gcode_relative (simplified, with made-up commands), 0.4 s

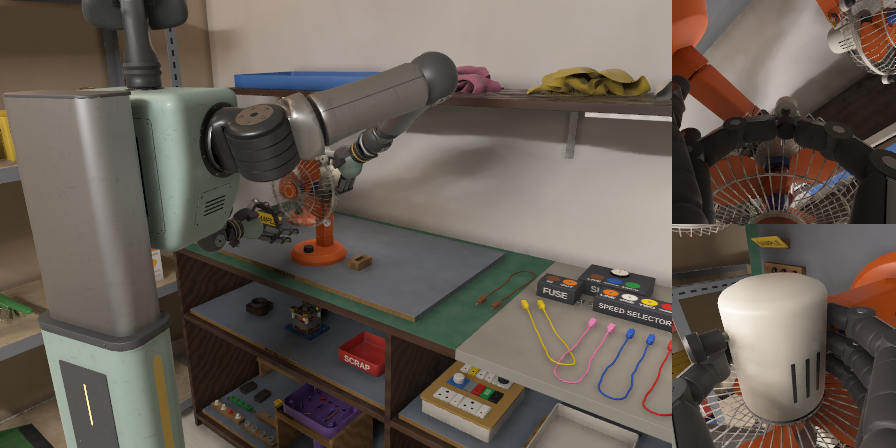R 628 -72 1021, 21 78 -59, -13 -58 -81, 67, tips 0 -47 144, 23 37 146, 0 37 146, -23 38 146. L 539 47 929, 97 -23 1, 16 69 71, 10, tips 0 16 128, 23 -78 145, 0 -12 130, -23 -78 145. Base. Camera -673 -732 1369, 85 41 -31, 43 -90 -2

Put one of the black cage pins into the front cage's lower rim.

T1 G91 G1 X0.0 Y0.0 Z0.0 A0.0 B0.0 C0.0 S51.6
T2 G91 G1 X7.2 Y-0.7 Z-0.7 A-0.2 B-0.4 C0.0 S0.0
